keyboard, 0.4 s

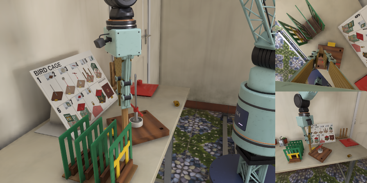R -50 298 672, 0 100 0, -41 0 91, 17. Base. Camera 475, 0 37 93, 100 1 0

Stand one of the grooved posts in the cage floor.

> f8 x17
